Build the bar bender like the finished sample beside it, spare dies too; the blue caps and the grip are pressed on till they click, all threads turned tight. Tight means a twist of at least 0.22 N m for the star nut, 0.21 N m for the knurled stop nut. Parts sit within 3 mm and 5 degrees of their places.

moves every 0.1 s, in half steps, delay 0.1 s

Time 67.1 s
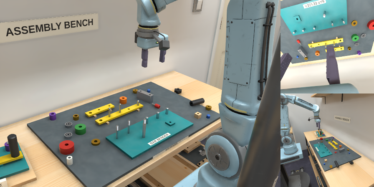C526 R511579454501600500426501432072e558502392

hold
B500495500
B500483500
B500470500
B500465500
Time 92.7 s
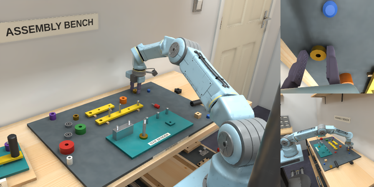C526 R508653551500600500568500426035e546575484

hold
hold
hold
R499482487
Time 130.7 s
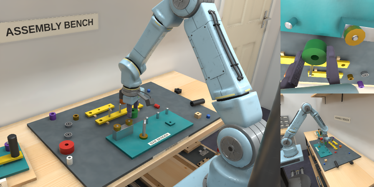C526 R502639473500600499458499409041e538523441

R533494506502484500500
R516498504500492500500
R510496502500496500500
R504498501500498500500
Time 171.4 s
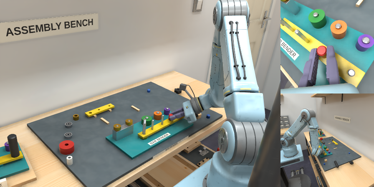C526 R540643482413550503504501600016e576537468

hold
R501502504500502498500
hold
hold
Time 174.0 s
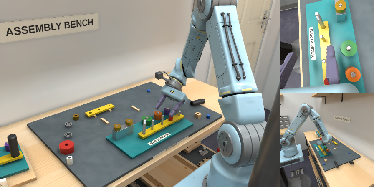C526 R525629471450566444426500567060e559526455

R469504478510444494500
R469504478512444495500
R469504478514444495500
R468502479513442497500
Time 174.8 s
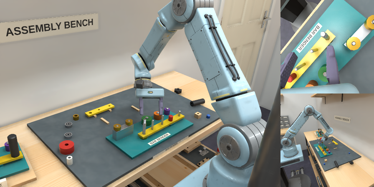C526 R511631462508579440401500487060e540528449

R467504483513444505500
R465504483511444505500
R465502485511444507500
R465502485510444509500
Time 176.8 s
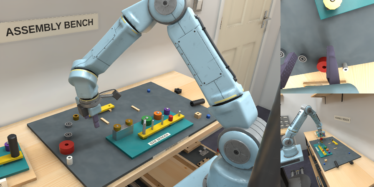C526 R470633444513598512567500426060e522526431

R474502489490444508500
R480502489488444505500
R482504489488444505500
R484504492488444505500
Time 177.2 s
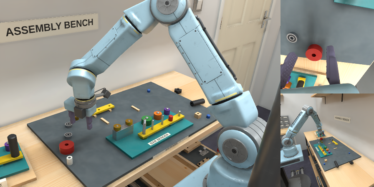C526 R464634441504600507592500460060e524528436

R480506489489448503500
R464520480492468500500
R451534473
R462534478
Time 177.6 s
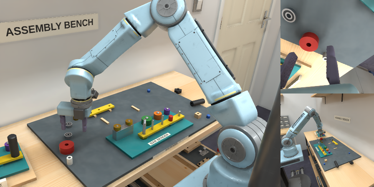C526 R459636439500600500600500495060e522533442

R484524492
R498512501
hold
hold
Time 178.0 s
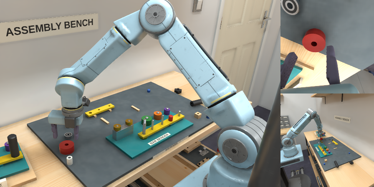C526 R454641436500600500600500495060e517538442

R500500500
R500502500
R498516500
R496532499500498500500
R496542499
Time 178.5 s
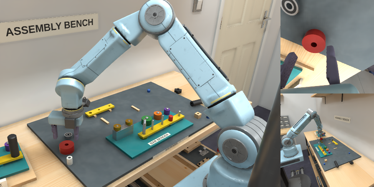C526 R454642436500600500600500495060e516539442

R498538500
R500530500
R500518500500500500478
R498506500
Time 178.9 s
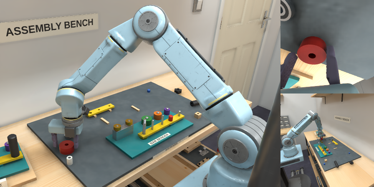C526 R453650436500600500600500496060e512543443

R496502501
hold
R498500500
hold
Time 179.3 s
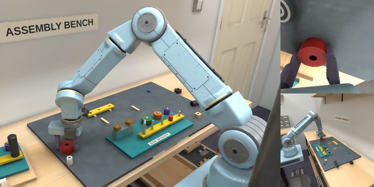C526 R453651436500600500600500496049e512544443

hold
hold
hold
R510482502
R521462505500502500500
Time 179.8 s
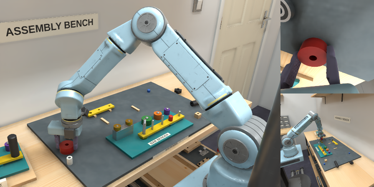C526 R452651436500600500600500495048e512544443

R543452509501512502500
R561450513501522502500
R578450520500532500500
R588452520498540500500
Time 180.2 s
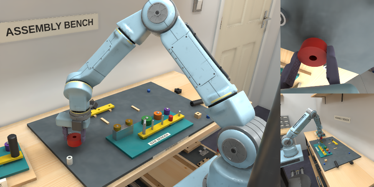C526 R461643438500600501599501487048e520535442

R590454521500540500500
R594452522500538500500
R594452522500536500500
R594454522500536500500
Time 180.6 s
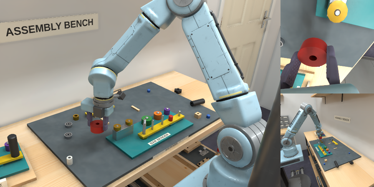C526 R480633442500600500591500460048e537522438

R592454519500538500500
R588460520500540500500
R580472518500534500500
R568484515500526500500
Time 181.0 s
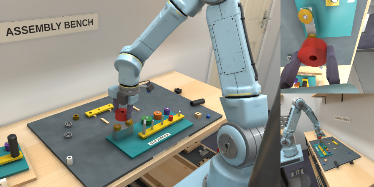C526 R500623447499600500576501435048e553512429

R548502512500514498500
R529514507
R511516505500500500500
R501508502
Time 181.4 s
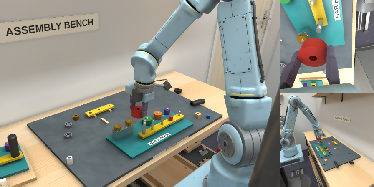C526 R511623449500600500567500426048e559509426

R500504500
hold
hold
hold
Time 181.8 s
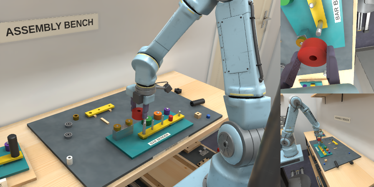C526 R512625449500600500568500426048e558510427

R517498504
R533500508
R531506508
R517512506
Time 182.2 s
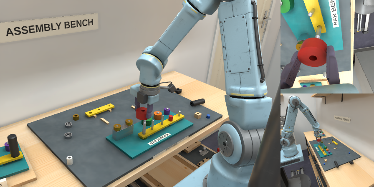C526 R516625450500600500567500426048e560509427

R508516502
R502520500
R498522500
R500524500
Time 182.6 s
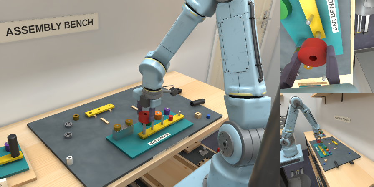C526 R517629451500600500568500426048e559511429

R500528500
R500534500
R500544500
R500548502
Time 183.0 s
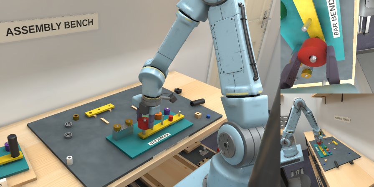C526 R517637451500600500568500426048e555514434

R500538502
R500522500
R500506500
hold
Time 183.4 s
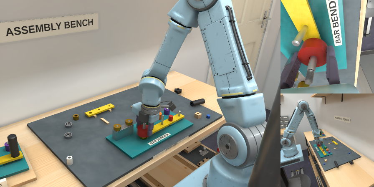C526 R517644451500600500568500426048e549518439

hold
R500500500500500500510
R500500500500500500508
hold
hold
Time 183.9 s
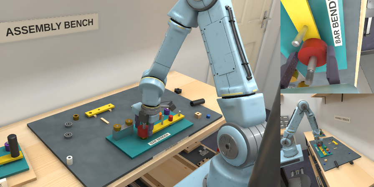C526 R518644451500600500568500426056e548518439

hold
R502500500
R502488499e513494497
R500468498e533484486
R500448498e544474472
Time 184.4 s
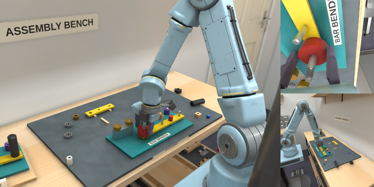C526 R518642451500600500568500426056e549517439

R500436498e549470463
R487436503
R460446510
R432468518500500500482
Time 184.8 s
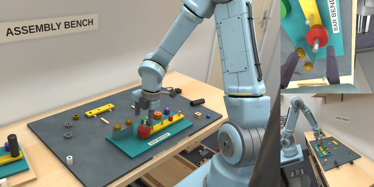C526 R516629451500600500568500426056e559512432

R410496522
R394518527
R394528527
R394530527
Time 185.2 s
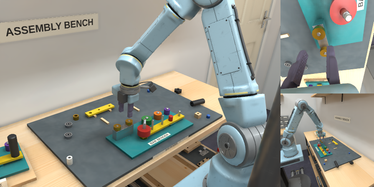C526 R495629456500600500568500426038e550516437

R396530527500502500500
R394530527
R394530527
R394528527
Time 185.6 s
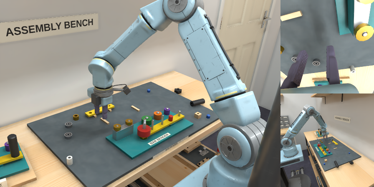C526 R473636462501600500567500426038e534528446

R394528527500500502500
R403528525
R412526523
R429518519
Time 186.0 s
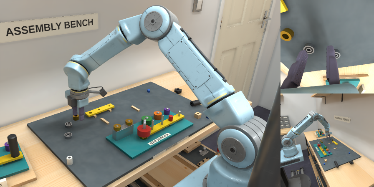C526 R451642468500600500567500426038e518543450

R456510511
R480506505
R493502502
hold
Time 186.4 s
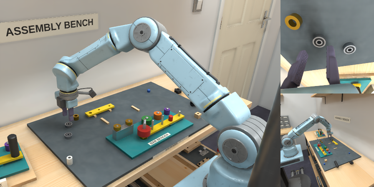C526 R442644470500600500567500426038e511552450

hold
hold
R500514500
R500528500
R500538500
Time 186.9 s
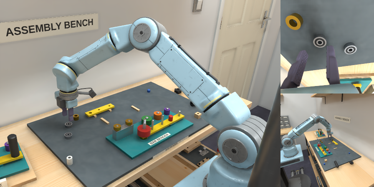C526 R442645470500600500567500426038e510553450

R500534500
R500526500
R500516502500500500478
R500506502
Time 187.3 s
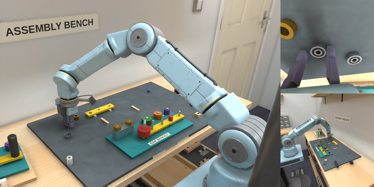C526 R442652470500600500567500426038e509557451

R497502503
hold
hold
hold
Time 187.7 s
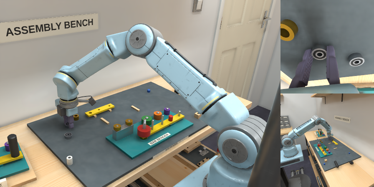C526 R442653470500600500567500426027e508557452

R511482499
R526464496
R555456495
R581460492
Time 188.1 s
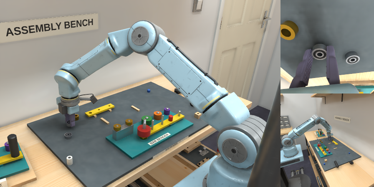C526 R444649470500600500567500426027e511554451

R598462490
R598468488
R600470488
R599470490e575442490
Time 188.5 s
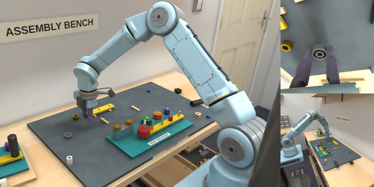C526 R464641468500600500567500426027e525538450

R599470490e573446488
R598470490e571448481
R598470490e570450475
R598470490e570454468
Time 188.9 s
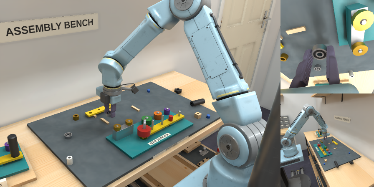C526 R485635466499600500567500426027e541526447

R598470488e571456464
R600474488
R595484491
R585496491
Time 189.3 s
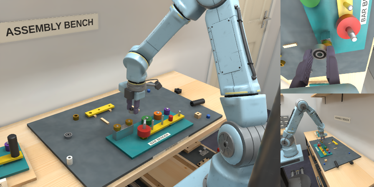C526 R507628463499600500567500426027e556516439

R557512494500500498500
R530520497
R510518501
R502510500
